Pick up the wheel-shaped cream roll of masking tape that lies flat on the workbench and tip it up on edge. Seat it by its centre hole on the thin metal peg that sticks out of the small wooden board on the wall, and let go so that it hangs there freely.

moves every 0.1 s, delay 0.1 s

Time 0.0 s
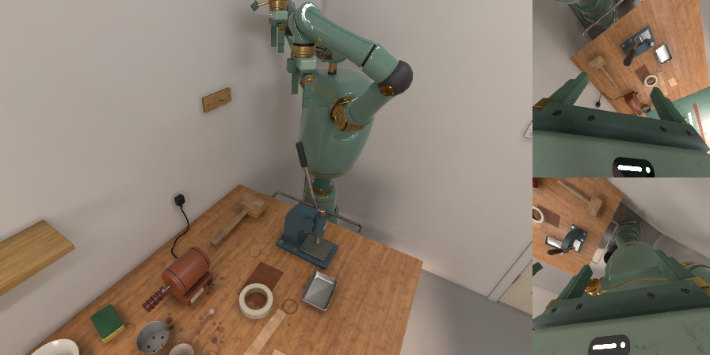C535 R512555546500600500481500598110e529540604 L528579470500600500519500402110e589555449

hold
L504503497
L511509492500500500494
L519517485
L526525477500500500495
L528532473
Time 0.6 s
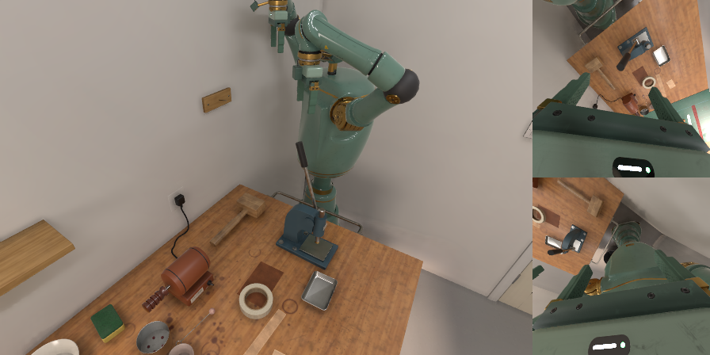C535 R512556546500600500481500598110e528540604 L533584465500600500520500402099e594560445

L526537471500500500495
L521539471e527535489
L516541471499500499495e527528496
L511543471e522528497
L506545471499500499496e517527497
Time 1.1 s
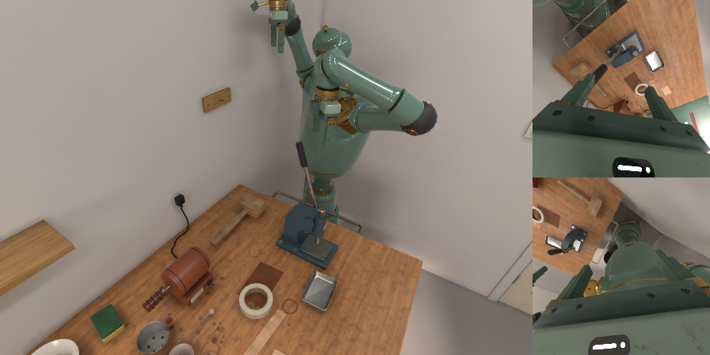C535 R512556545500600500481500598110e528540604 L545606449499600501519501402089e609580437

L500546471499502500500
L496546471499504502495
L491546472499505504500
L487546474500507505495
L484545475500508505500
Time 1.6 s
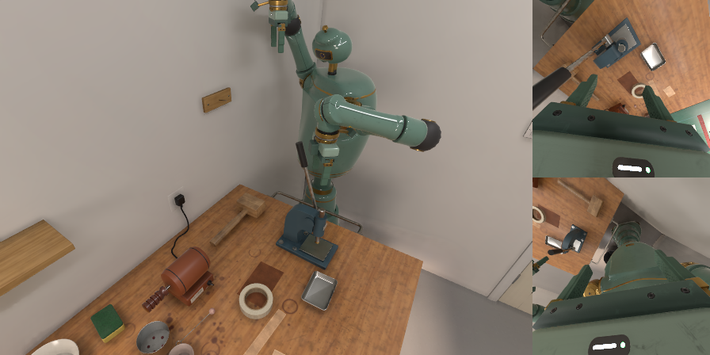C535 R512556545500600500481500598110e528540604 L542631434496600501513502401075e615593436

L481545474499508506496
L478544475499508506500
L477543476499508506495
L475542477499507507500
L474541477499507507495
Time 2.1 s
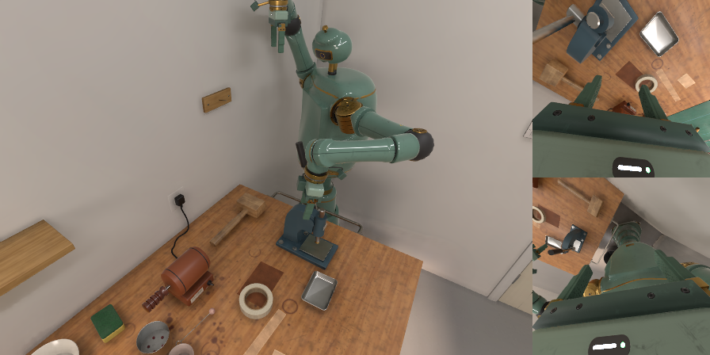C535 R512556545499600500481500598110e529540604 L531655421486599503497503400066e611599433

L472541477499508507500
L472541478499508506496
L471540478500508506500
L470540477500508506495
L470540477499506506500
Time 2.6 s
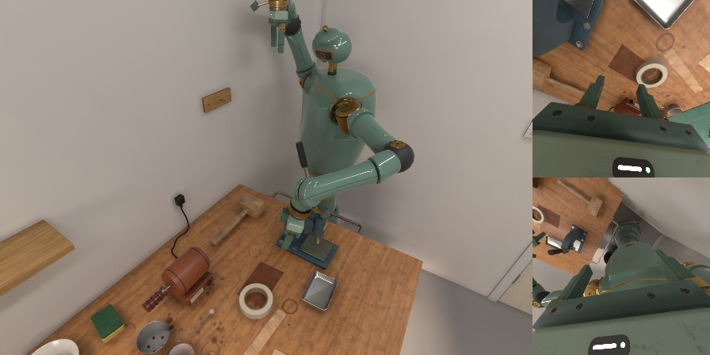C535 R512556545499600500481500598110e529540604 L515678409476597507481503402052e597607429

L470539477499505505500
L470537478499503503500
L471536478498501502500
L477530481
L484521486
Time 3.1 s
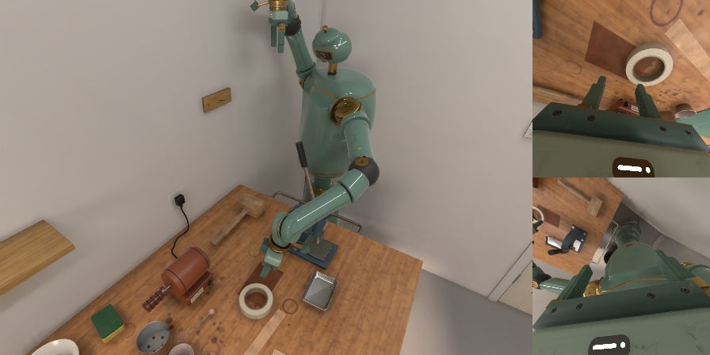C535 R512556545499600500481500598110e529540604 L499698398471595509474501404052e575620429

L492512492
L498504496
hold
R501499501
L500500500500500500500
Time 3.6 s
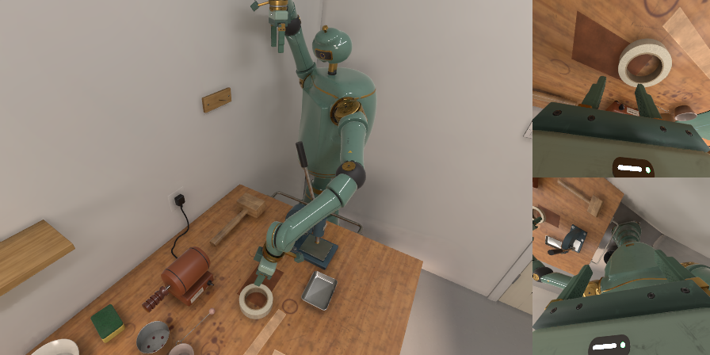C535 R512556545500600500481500598110e529540604 L495702395471595508474500403052e567626431

L500500500
hold
L501499500500500500503
L500504500
L500512500500500500496
L499521501
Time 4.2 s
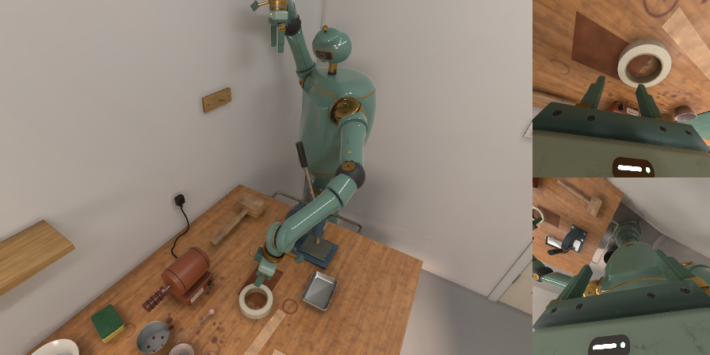C535 R512555546500600500481500598110e529540604 L495703395471595508474500403055e566626431

L499528500
L500529500
L500524500
L500518500
L500513500
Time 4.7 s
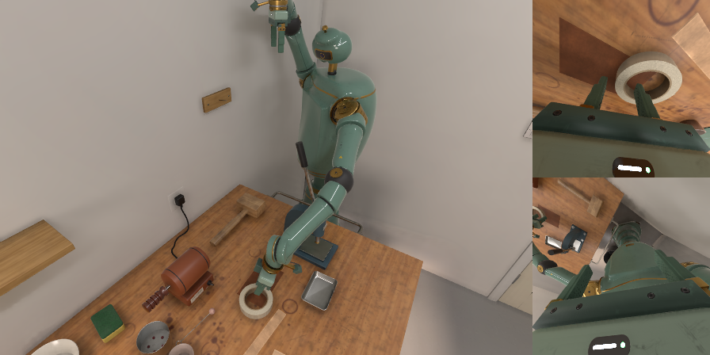C535 R512555545500600500481500598110e529540604 L495717395471595508474500403048e559634436

L500509501500500500503
hold
L500500500500500500495
L500499500500500500460
L500499500500500501460
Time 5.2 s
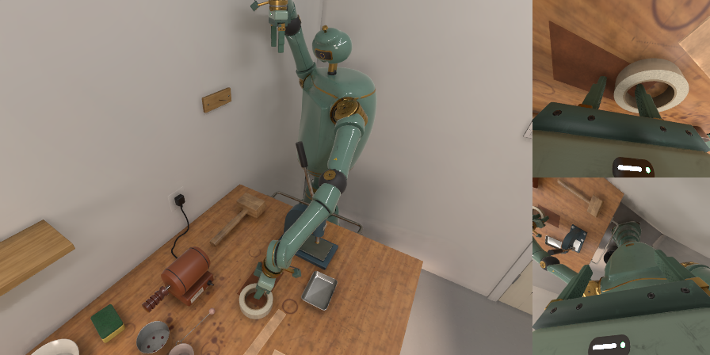C535 R512555546500600500481500598110e529540604 L495721395471595509474501403050e556637438

L500499500500500500480
hold
hold
hold
hold
hold
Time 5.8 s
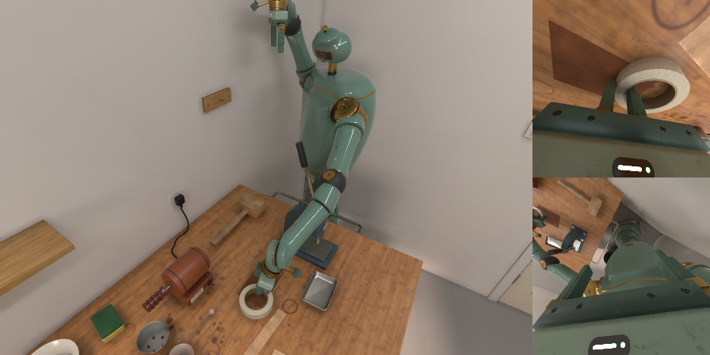C535 R512555546500600500481500598110e529540604 L495721395471595509474501403019e556637438

L501499500
hold
hold
L500497501
L501488501
L502477501499500501500
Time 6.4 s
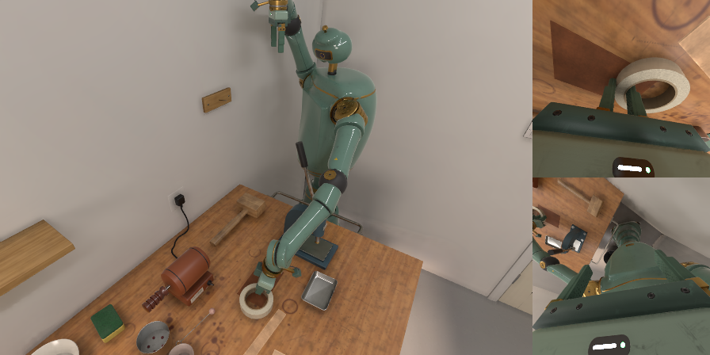C535 R512555545500600500481500598110e529540604 L495720395471595509474501403019e556637438

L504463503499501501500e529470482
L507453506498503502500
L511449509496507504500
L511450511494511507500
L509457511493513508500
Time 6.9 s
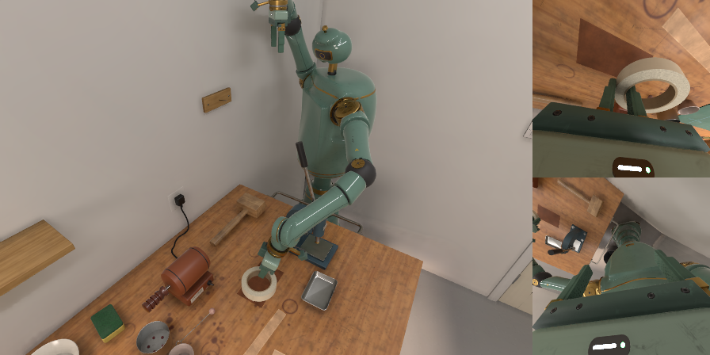C535 R512555545500600500481500598110e529540604 L498698398466594505467493406019e574622429

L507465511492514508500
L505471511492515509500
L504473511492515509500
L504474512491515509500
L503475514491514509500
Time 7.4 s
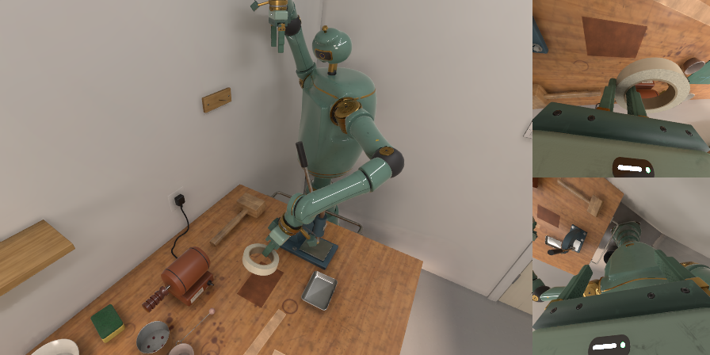C535 R512555545500600500481500598110e529540604 L501682403454589502448475418019e591611428

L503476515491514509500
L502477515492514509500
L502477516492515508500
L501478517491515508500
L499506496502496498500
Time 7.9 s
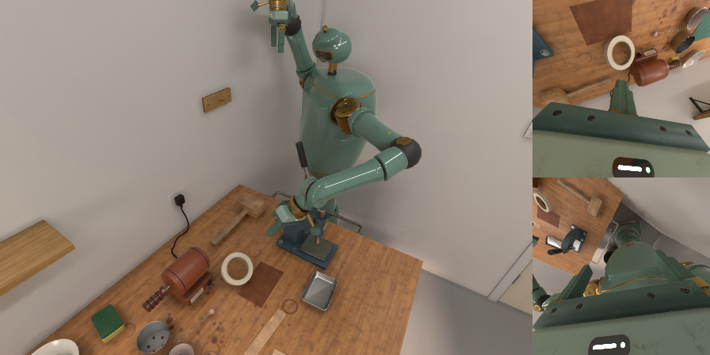C535 R512555546500600500481500598110e529540604 L503669411441580502435453440000e602604430

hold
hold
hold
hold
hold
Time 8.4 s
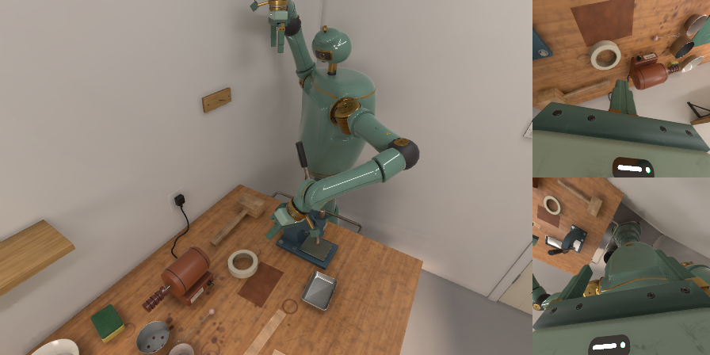C535 R512555545500600500481500598110e529540604 L503671410442581501436455437000e601605430

L497507504501500499514
L492515509501501497527
L488521514501504492500
L487524518502506487516
L488526518503506484500
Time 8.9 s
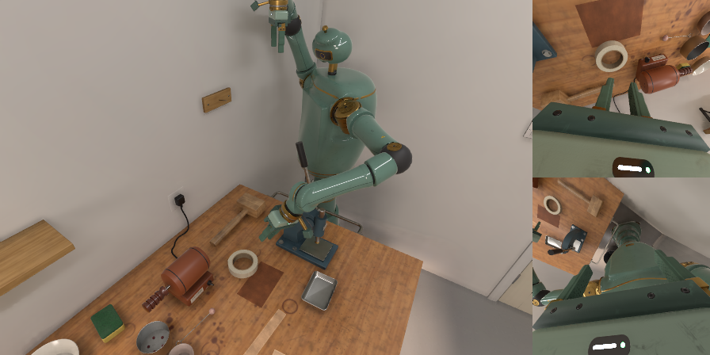C535 R512555545499600500481500598110e529540604 L499678415449586505430462439040e596608429

L488525518502507484509
L489525517502507484500
L489526516502506484500
L490528515502506485500
L491528514502506486500
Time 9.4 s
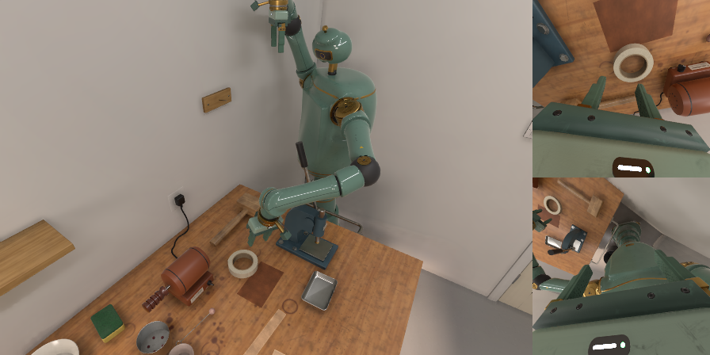C535 R512555545499600500481500598110e529540604 L493692424478597514416488448052e576619429

L493523511501504490500
L495517508501502495500
L498509504
hold
hold
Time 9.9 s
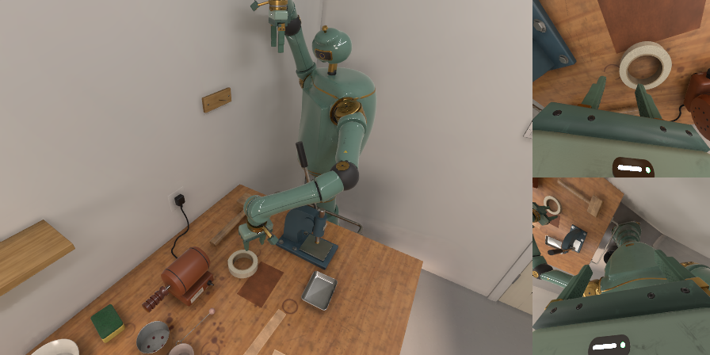C535 R512555546500600500481500598110e529540604 L490702428491598517412501452052e562626432

hold
L499507500499500500503
L499517500499500500496
L499527500
L499532499
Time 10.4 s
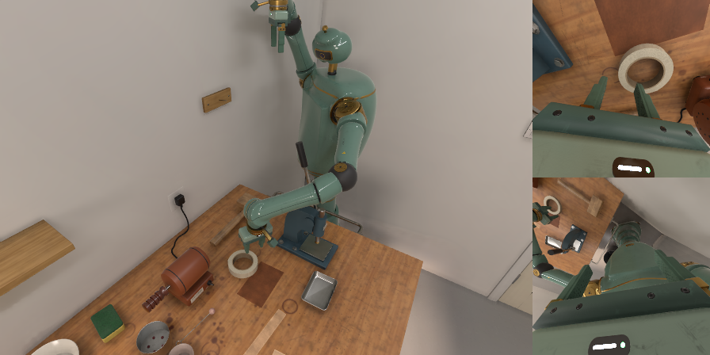C535 R512555546500600500481500598110e529540604 L489707428491598517412500452048e561628433

L499529499
L500522499
L501517500
L500512500499500501503
L501506500
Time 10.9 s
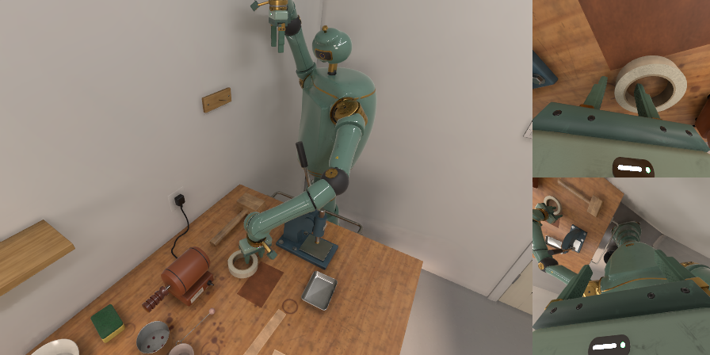C535 R512555546500600500481500598110e529540604 L489720428491598517412500452048e557635437

L500501500500500500494
hold
L500499500500500500460
L500500500500500500460
L500500500500500500481
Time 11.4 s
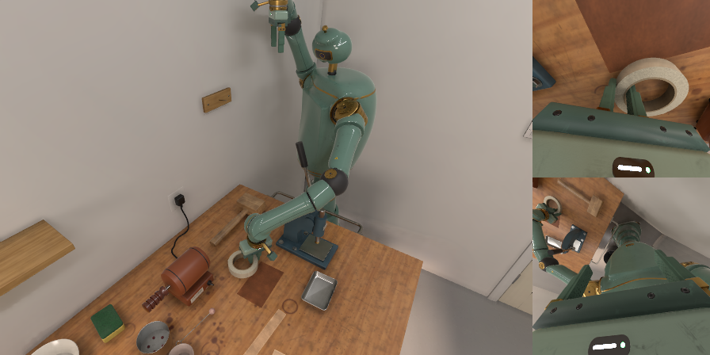C535 R512555546500600500481500598110e529540604 L489722427491598516412500452019e557636437

hold
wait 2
L500490502e503491496
L499478505
L496467513499501501500
L491461522498503502500
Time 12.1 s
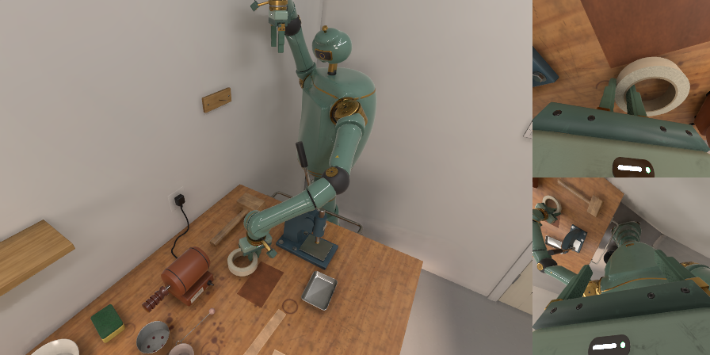C535 R512555545500600500481500598110e529540604 L489717428491598516412500452019e558633436

L485460527496507504500
L480463529494511507500
L479469525493513508500
L481474520492514509500
L482478517492514509500
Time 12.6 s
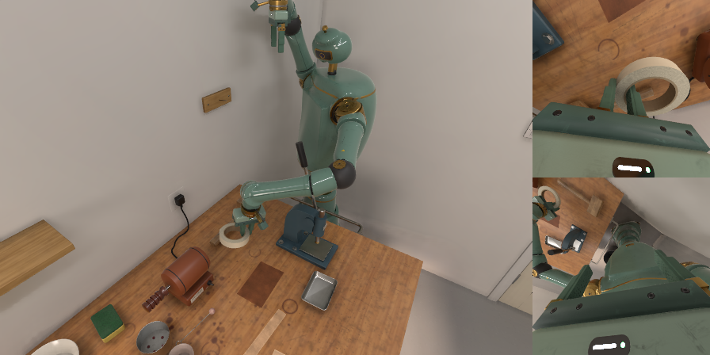C535 R512555546500600500481500598110e529540604 L482699440485598510407489464019e560625433

L483480515492514509500
L483481514492514509500
L483480513492514509500
L484480512492513509500
L483479512492514510500
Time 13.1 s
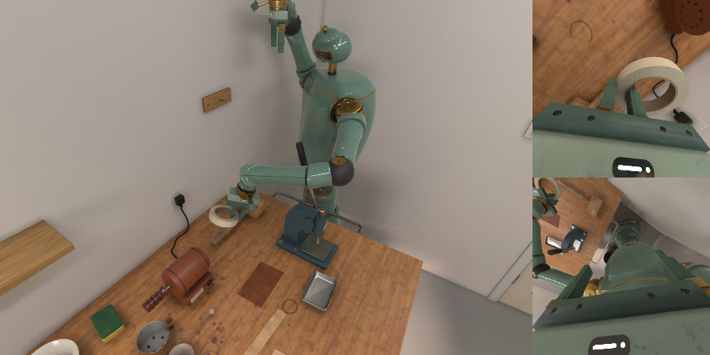C535 R512555546500600500481500598110e529540604 L472688449470595501405470493019e558622433

L483478512491514510500
L483478512491514509500
L483478512492514509500
L484478512492514509500
L485478512492514509500
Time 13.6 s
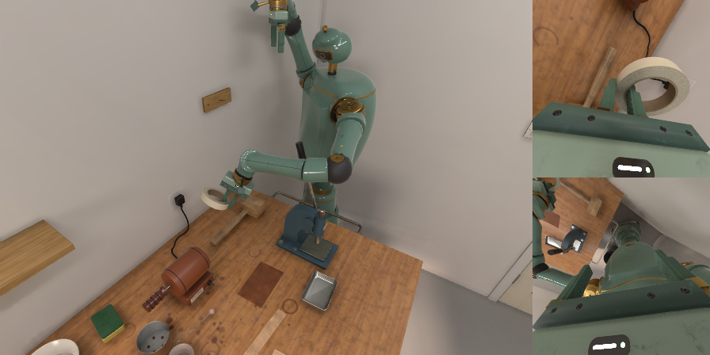C535 R512555546500600500481500598110e529540604 L462676456452588496415455526019e556620433

L485477511492513510500
L485476511492513510500
L486475512492514509500
L487474512492514509500e497492500
L488475512492514509500
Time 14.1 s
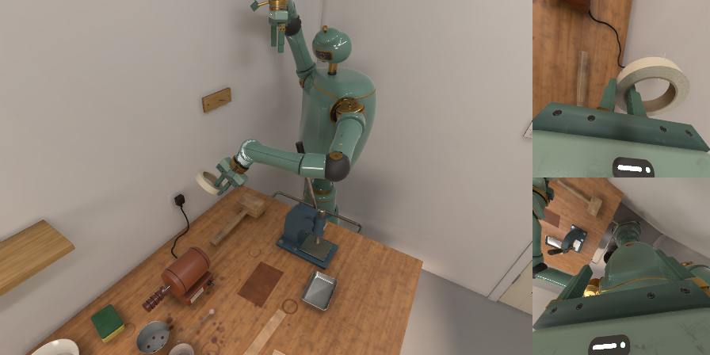C535 R512555546500600500481500598110e529540604 L453663462437578498434448554019e554618434

L489474513492514509500
L490474513492514510500
L491474513492514510500
L492473513492514509500
L494472514492514509500
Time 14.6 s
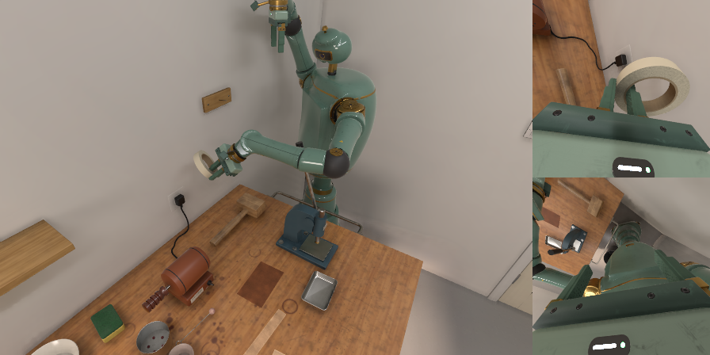C535 R512555546500600500481500598110e529540604 L447650469425566505460449576019e553615434

L496473514492514509500
L498474514492514509500
L500474515492514510500
L501473515492514510500
L502474516492514509500e504491498
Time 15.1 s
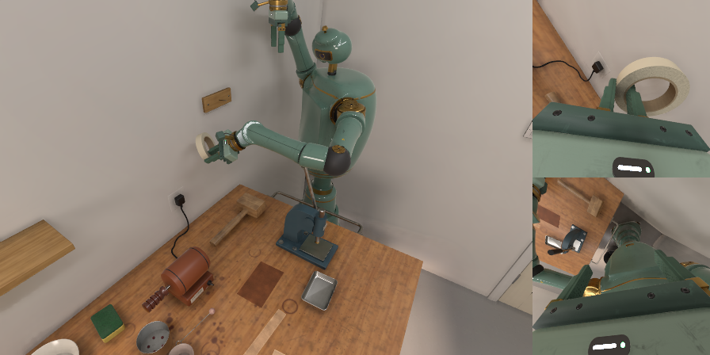C535 R512555546500600500481500598110e529540604 L445635477417554517491458591019e554613433

L504475517492514509500
L506475517492513509500
L507476517492513509500
L508476518492514509500
L510476518492514509500
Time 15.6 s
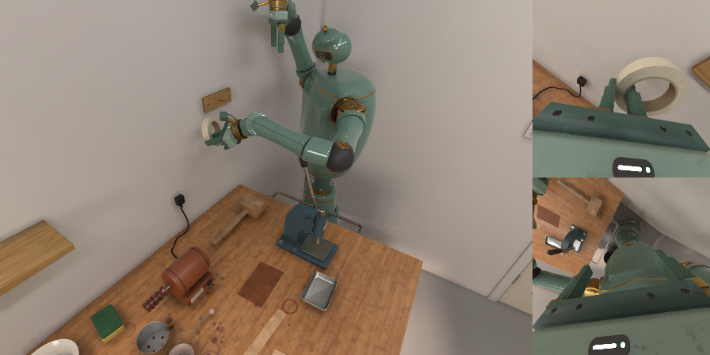C535 R512555546500600500481500598110e529540604 L448622485415543530521475594019e556609432

L512476519492514509500
L515475523492514509500
L519474527492514508500
L522473532494512507500
L522474533496509505500
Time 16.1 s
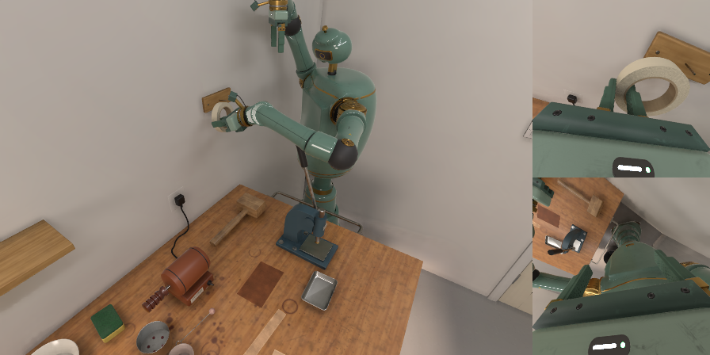C535 R512555545500600500481500598110e529540604 L455609497419535546548495588019e557606432

L515482528497505503500
L507491520
L502496511
hold
hold
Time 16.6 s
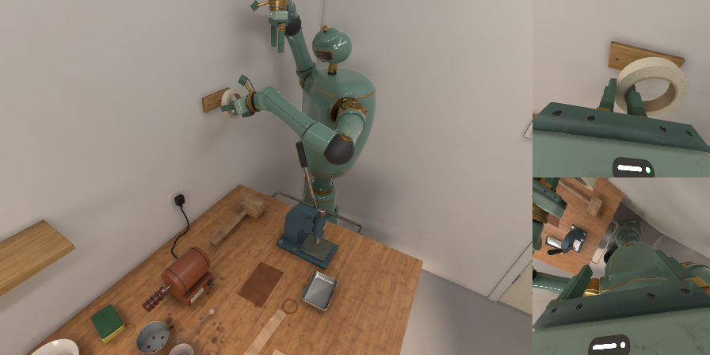C535 R512555546500600500481500598110e529540604 L461601510421534551555502583019e555603433

hold
L494502504
L486506509500501500500e486498506
L481508513
L480509513
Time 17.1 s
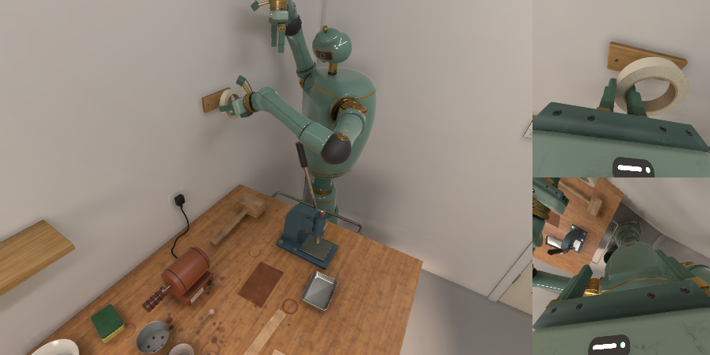C535 R512555545499600500481500598110e529540604 L459602511422534552556502583019e552603434

L483510511500500499500
L488510508
L494509504
L499507502
L501504501
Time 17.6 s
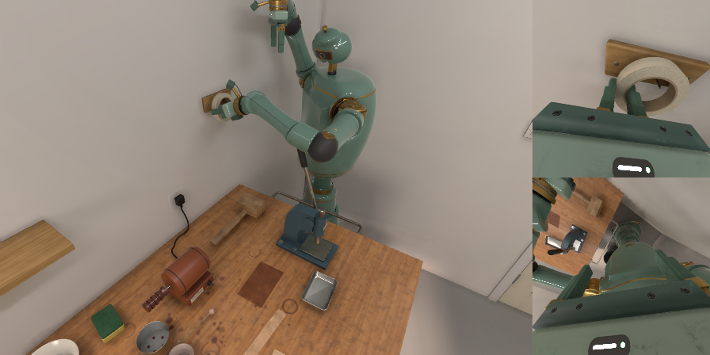C535 R512555546500600500481500598110e529540604 L450607516422534552556502583019e544604438

hold
hold
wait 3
L500500500
L500501500
L501502500
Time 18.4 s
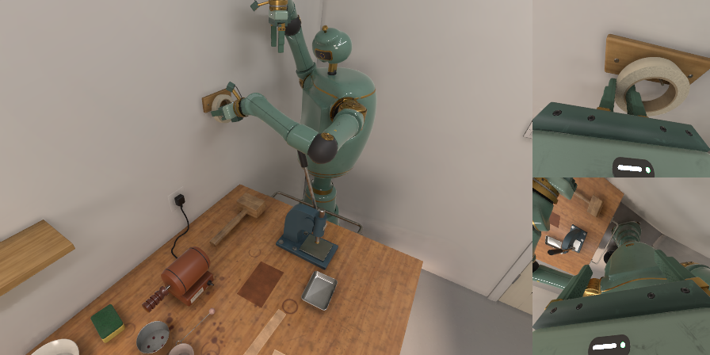C535 R512555546500600500481500598110e529540604 L450609517422534552556502583019e544605438

hold
L501499500
hold
hold
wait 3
L500500501500500500519
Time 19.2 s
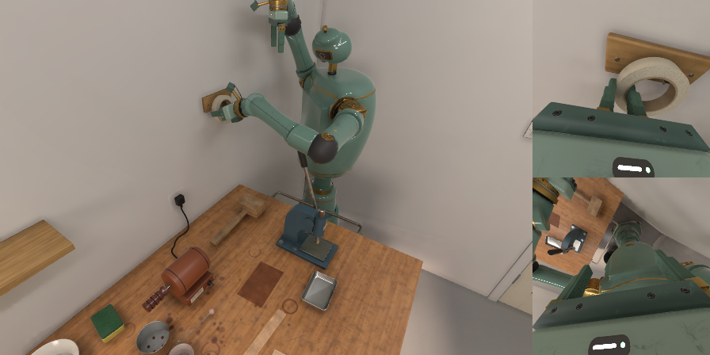C535 R512555546500600500481500598110e529540604 L450609516422534552556502583019e544605438

hold
L501500500
hold
L501499500
L506498496
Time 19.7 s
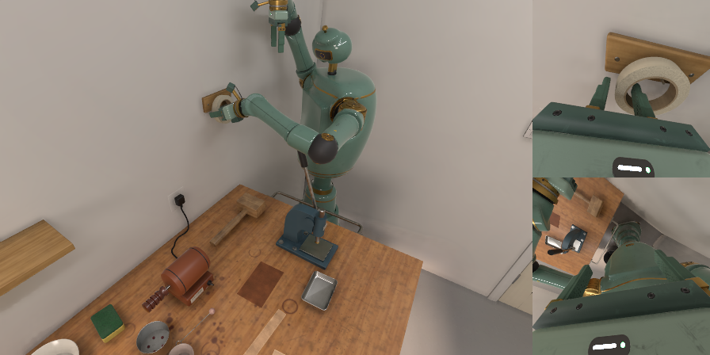C535 R512555546500600500481500598110e529540604 L451609516422534552556502583038e544605438

L513497492
L522495486
L530493481
L534490479
L534488479
